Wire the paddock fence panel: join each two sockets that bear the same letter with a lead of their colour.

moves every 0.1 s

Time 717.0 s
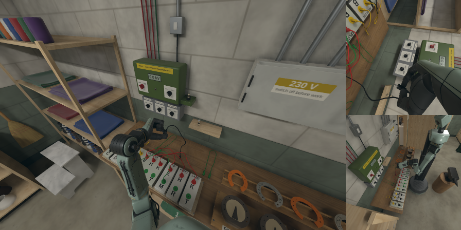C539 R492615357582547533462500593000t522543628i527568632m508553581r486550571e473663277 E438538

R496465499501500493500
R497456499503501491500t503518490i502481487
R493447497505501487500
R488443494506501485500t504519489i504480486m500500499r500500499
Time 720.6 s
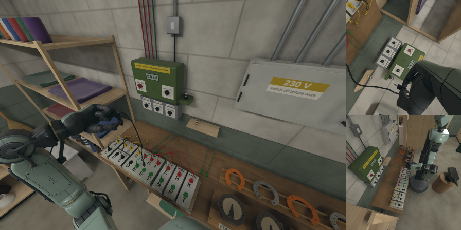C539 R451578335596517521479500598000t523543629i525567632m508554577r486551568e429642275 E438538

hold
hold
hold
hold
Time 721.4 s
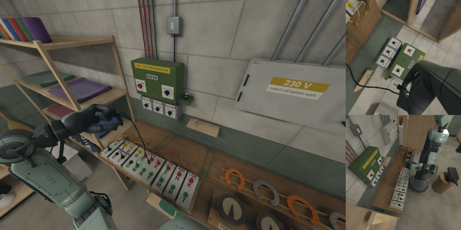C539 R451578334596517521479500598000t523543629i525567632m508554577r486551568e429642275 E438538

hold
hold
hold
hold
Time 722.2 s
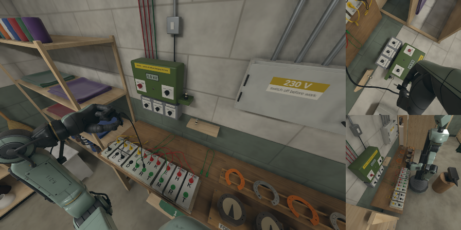C539 R451578334596517521479500598000t523543629i525567632m508554577r486551568e429642275 E438538

hold
hold
hold
hold
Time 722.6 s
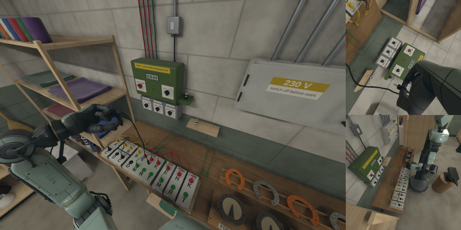C539 R451578334596517521479500598000t523543629i525567632m508554577r486551568e429642275 E438538

hold
hold
hold
hold
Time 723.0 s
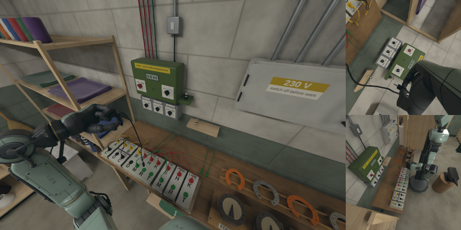C539 R451578334596517521479500598000t523543629i525567632m508554577r486551568e429642275 E438538

hold
hold
hold
hold
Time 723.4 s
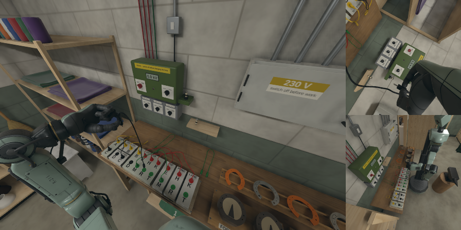C539 R451578334596517521479500598000t523543629i525567632m508554577r486551568e429642275 E438538

hold
hold
hold
hold
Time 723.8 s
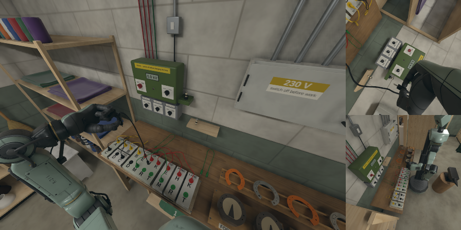C539 R451578334596517521479500598000t523543629i525567632m508554577r486551568e429642275 E438538

hold
hold
hold
hold
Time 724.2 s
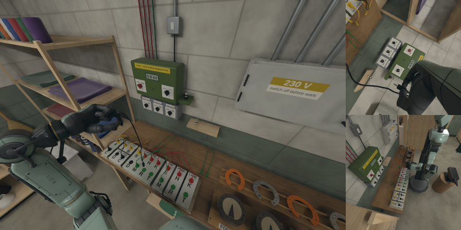C539 R451578334596517521479500598000t523543629i525567632m508554577r486551568e429642275 E438538

hold
hold
hold
hold
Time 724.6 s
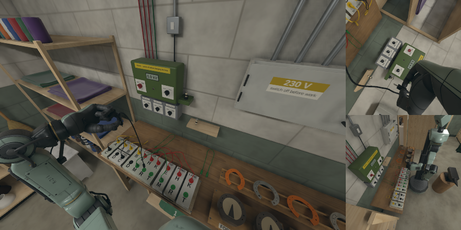C539 R451578334596517521479500598000t523543629i525567632m508554577r486551568e429642275 E438538

hold
R500505500
R499511500
R499521499
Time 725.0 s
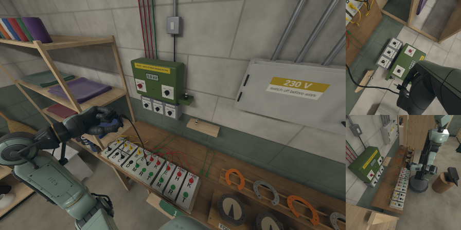C539 R451581334596517521479500598000t523543629i525567632m508554577r486551568e430644274 E438538

R499530499
R499537500
R499541501
R501542506
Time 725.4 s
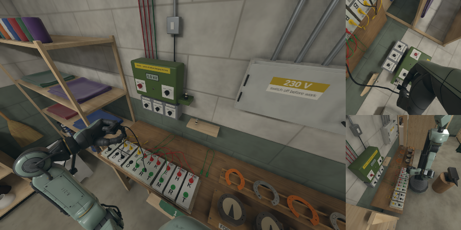C539 R450598335596517521479500598000t523543629i525567632m508554577r486551568e440654267 E438538

R504540513
R507537522
R510535530500500501500
R512534535
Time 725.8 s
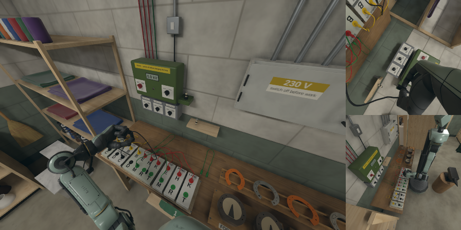C539 R454615346597517520480500598000t523543629i525567632m508554577r486551568e450661265 E438538

R512532536
R509533535500497500500
R503535534500493500500
R495538530501488500500
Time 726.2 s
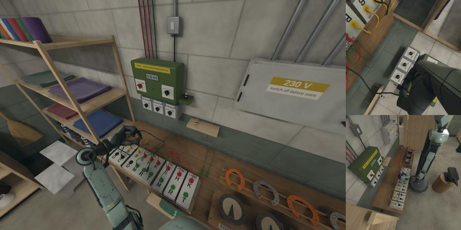C539 R457630362595517526474500597000t523543629i525567632m508554577r486551568e458664266 E438538

R487540526501483500500
R480542522501480500500
R476542518501478499500
R473540509501480499500
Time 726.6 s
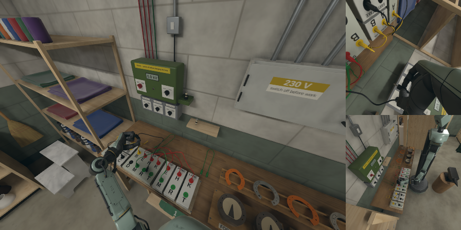C539 R447649372584515551448500585000t523543629i525567632m508554577r486551568e467669259 E438538

R472537499501483500500
R469534488501485500500
R468531480501488500500
R471527478500491500500
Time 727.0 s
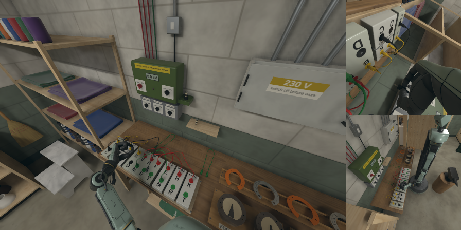C539 R434664366573514567432499574000t523543629i525567632m508554577r486551568e473672250 E438538

R476523481500492499500
R483516487500494499500
R490510492500497500500
R495504497
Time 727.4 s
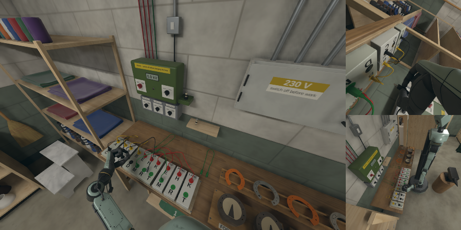C539 R427671361568514572427499569000t523543629i525567632m508554577r486551568e475673245 E438538

hold
R500500500
hold
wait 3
R500506500499500500500
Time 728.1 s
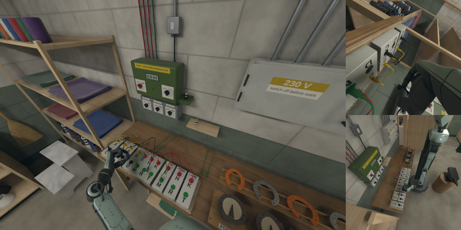C539 R427671361568514572427499569000t523543629i525567632m508554577r486551568e475673245 E438538

R500514500498500501500
R500525500497500501500
R499533500496500501500
R499534500496499501500
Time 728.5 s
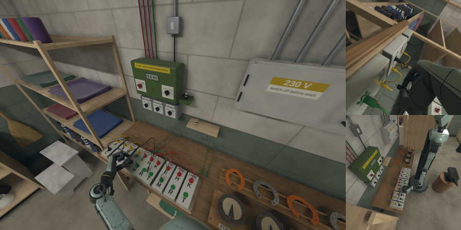C539 R426683361568518571427501569000t523543629i525567632m508554577r486551568e476673245 E438538

R500530500497499502500
R500523500
R500515500499500500500
R500508500499500500500
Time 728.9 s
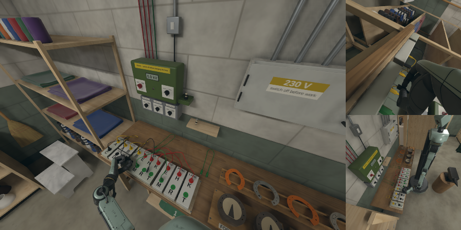C539 R426692361567521571427502568000t523543629i525567632m508554577r486551568e476673245 E438538

R500504500
hold
hold
R500503500t503527482m500500499
R500505500
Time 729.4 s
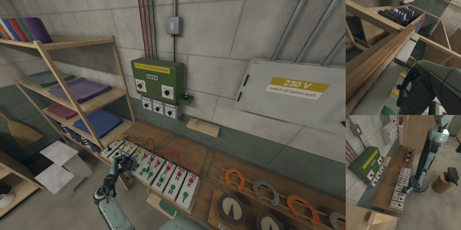C539 R426693362567521571427502568000t523543629i525567632m508554576r486551568e476673245 E438538

R500506500
R500506500
hold
hold
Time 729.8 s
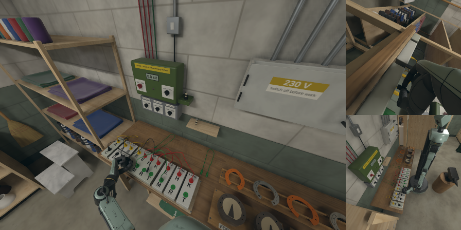C539 R426694362567521571427502568000t522543629i525568632m508554576r486551568e476673245 E438538

hold
R500501500t502517491i504483489
R500500500t500503499i500497499
Rt500499500i500501500
hold
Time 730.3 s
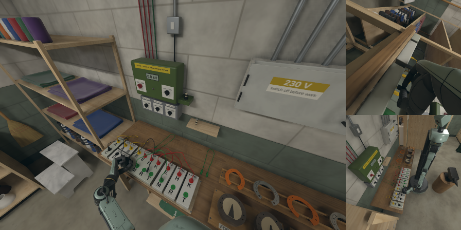C539 R426694362567521571427502568000t522542629i524569632m508554576r486551568e476673245 E438538

Rt500499500i500501500
R500499500t500499500i500501500
R500496500502500500500t500495500i500504500
R500491500505500499500i500505499
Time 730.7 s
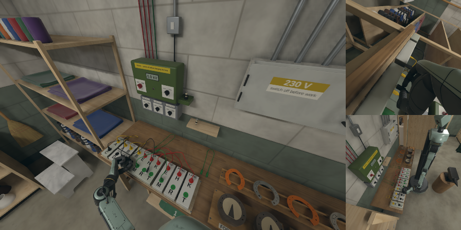C539 R426693361567519572427501568004t522539629i524571632m508554576r486551568e476673245 E438538

R500488500t500497499m500499503r500499502
R500488500t500501500i499501500m500499507r500499506
R500492500t500502500i500499500m500500507r500497508
Rt500502500m500500507r500498508
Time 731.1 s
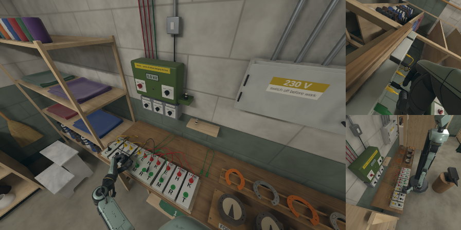C539 R426689362567518572427500568005t522539629i524573631m508553583r487549575e476673245 E438538

Ri500499499m500500507r500499506
Rt500501500
Ri500498500m500500504r500500502
R500501500t500504500i501495500
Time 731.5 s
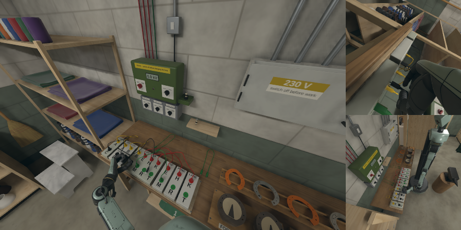C539 R426689362567517572427500568003t522540629i524572631m508553589r486548579e476673245 E438538

R500502500t500505500
R500502500i501495500
R500502500t500504500i500495500
R500504500t500503500i500495500
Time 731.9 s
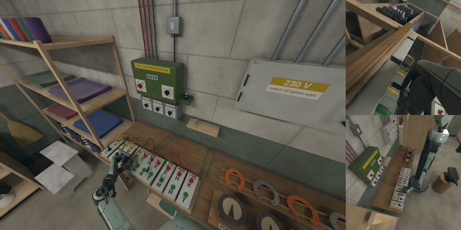C539 R426690362567517572427500568000t522545629i525565631m508553590r487548580e476673245 E438538

R500507500t500504500
R500509500t501504497i501495497m500500499
R501512500t502514491i503485490m500500497r500500497
R501515500t505523484i506476482m500499496r500500496
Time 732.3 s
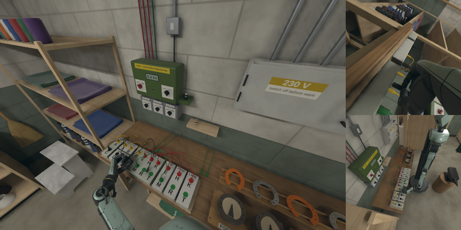C539 R426691362567517572427499568000t522546629i525566632m508553588r487548578e475673246 E438538

R501518500t505526481i506474479m500500496
R501515500t505527482i506473479m500500496r500500497
Rm500500496r500500497
Rm500500496r500500497
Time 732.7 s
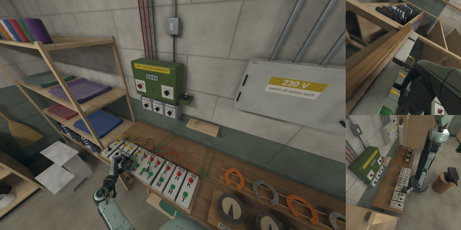C538 R425692362567517572427499568000t521546629i525565632m508552583r487548574e475673246 E438538

Rt506527481m500500496r500501497
Rt504521487i505479485m500500498r500500498
Rt501508496i501492496m500500501r500500501
R501512501t500499500i500501500m500500503
R501509501
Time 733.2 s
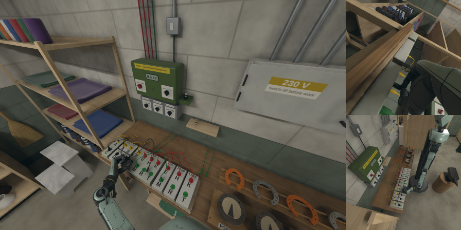C539 R426691362567517572427499568000t521546629i525565632m508552581r487549573e475673246 E438538

R501506501t500498500m500500501
R500503501i500502500
R500499501t500496500i499504500
R500497500t500494500i499509500m500500502r500500502
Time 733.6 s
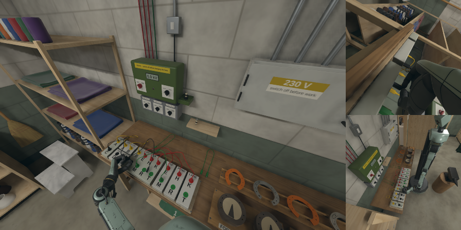C539 R426691362567518572427500568000t521544629i524567632m508552582r487549573e476673245 E438538

R500496500t501491499i499511499m500499504r500500504
R499496499t501493500i499508499r500500505
R498496497t501496500m500500504r500500504
R495493494t500499500i500501500m499501503
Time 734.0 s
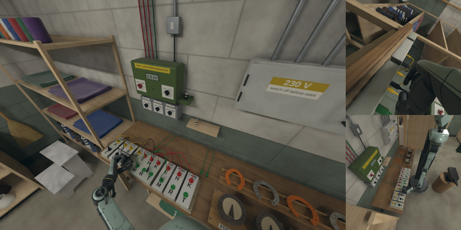C539 R426689361567518572427500568010t522535629i523578631m508552587r487549578e476673245 E438538

R492489492i500499500
R490481490i500499500m500501502r500500501
R491474488499500501500m500500501
R499470489496499503500
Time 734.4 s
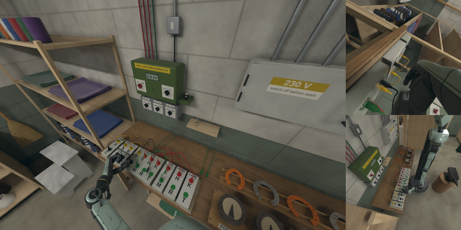C539 R422681356567518572427500568011t522535628i523577631m508553589r487549580e475673244 E438538

R509471492492498506500
R521481496488497508500
R527490498485495510500
R529494498484495511500
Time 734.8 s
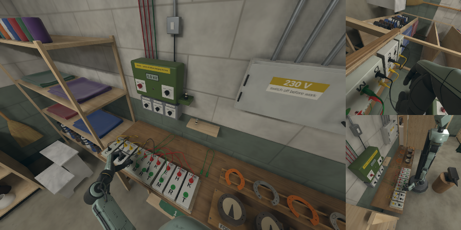C539 R429673354559539571423503563011t522535628i523577631m508552589r487549580e480674242 E438538

R529497498484495511500
R529500499484496511500
R529501500483496512500
R528501500483495512500
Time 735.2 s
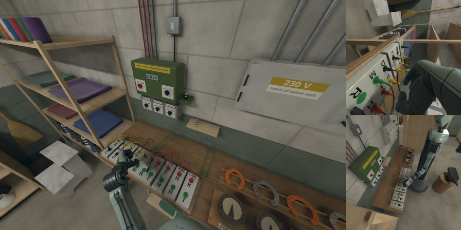C539 R442674353545565561418504556011t522535628i523577631m508552589r487549580e485675242 E438538

R529501500484495511500
R529502501484496511500
R529505500484496511500
R529511499483495511500
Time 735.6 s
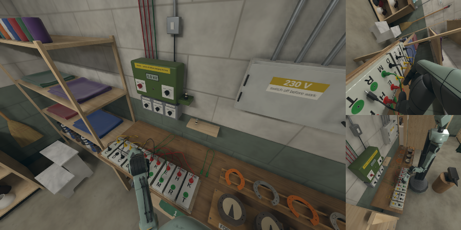C539 R454676352528584546413502549011t522535629i523577631m508552589r487549580e487674247 E438538

R525518498485495510500
R516522497490497507500
R507521496495499503500
R501517496498500501500
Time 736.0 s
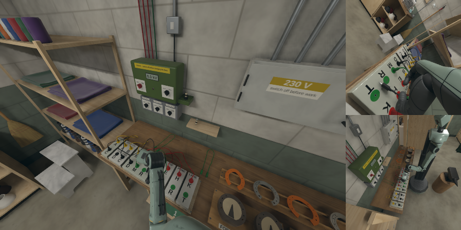C539 R462685350516593533410500544011t522535629i523577631m508552589r487549580e489674249 E438538

R499511497
R499505499
hold
hold
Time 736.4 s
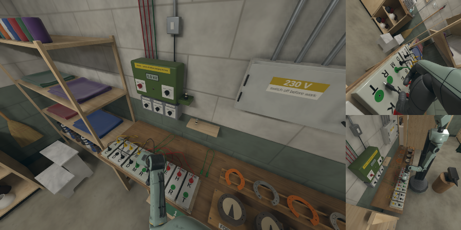C539 R461688350516593532410500544011t522535629i523577631m508552589r487549580e489674247 E438538

hold
R499502499495501502500
R498505499489502505500
R497509499483503509500
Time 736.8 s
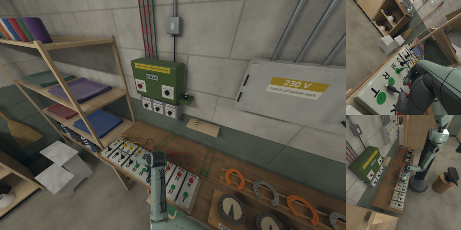C539 R461690349511597521411500546011t522535629i523577631m508552589r487549580e489674251 E438538

R496512498480504510500
R497516498485503508500
R499518499492502505500
R499516499497501502500
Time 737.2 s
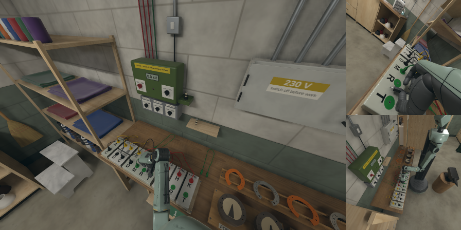C539 R459697347501600502413500550011t522535629i523577631m508552589r487549580e490672256 E438538

R500512499
R500509500
R500506500
R500503500
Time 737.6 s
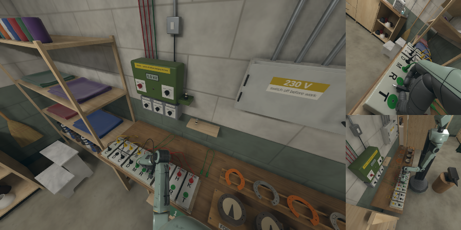C539 R459700347501600502413500550011t522535629i523577631m508552589r487549580e490673255 E438538

hold
hold
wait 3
Rt500503500i500496500
Rt500505500i500495500
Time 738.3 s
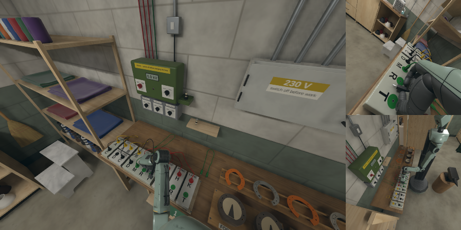C539 R459701347501600502413500550010t522536629i523577631m508552589r487549580e490673255 E438538

Rt500504500i501495500
Ri501495500
Rt500501500i501495500
Rt500497500i500498500
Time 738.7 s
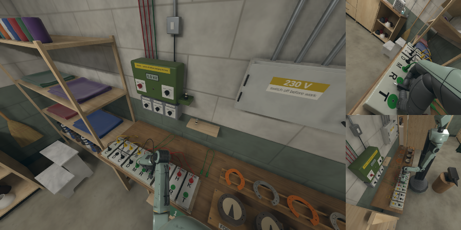C539 R459701347501600502413500550003t522539629i524571631m508552589r487549580e490673255 E438538

Rt501509496i501490495m500500498r500500498
Rt503520490i504480488m500500496r500500496
Rt504528484i506475482
Rm500500496r500500496
